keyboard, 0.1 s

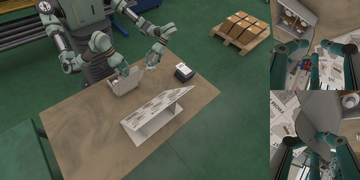R -33 620 489, 53 80 -27, 34 9 94, 0, tips 0 -7 145, 9 5 146, -6 2 146. L 128 659 617, -42 81 -41, 85 51 14, 28, tips 0 22 146, 19 -11 146, -19 -11 147. Base. Camera 846, 3 85 52, 100 -4 0

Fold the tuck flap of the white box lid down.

R> a1 w1 k3 l2 z29
